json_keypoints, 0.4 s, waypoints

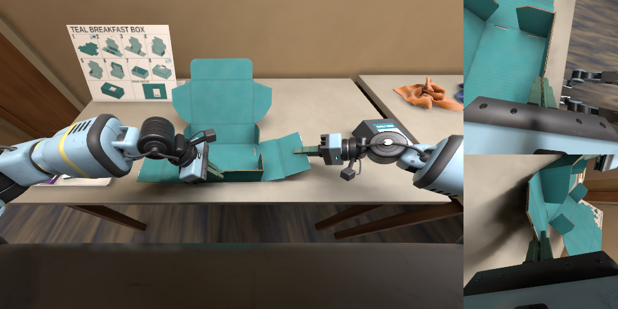R 502 -222 62, 33 79 -52, -1 56 83, 2. L 420 40 58, 1 -58 -82, -100 -2 0, 3. Base. Head 0 55. Camera 199 0 481, 57 0 -82, 0 -100 0
{"right": {"points": [463.2, -316.4, 124.5, 502.6, -228.2, 52.4, 502.2, -215.8, 70.8]}, "left": {"points": [419.2, 109.3, 156.0, 408.6, 39.8, 58.1, 431.3, 40.2, 58.0]}, "base": [0.0, 0.0, 0.000], "head": [0.000, 0.961]}

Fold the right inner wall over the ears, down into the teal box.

{"right": {"points": [463.0, -318.3, 125.5, 503.1, -230.4, 53.6, 502.9, -218.9, 70.4]}, "left": {"points": [419.8, 108.6, 154.5, 388.6, 39.4, 56.4, 451.3, 40.6, 55.7]}, "base": [0.0, -0.1, 0.000]}
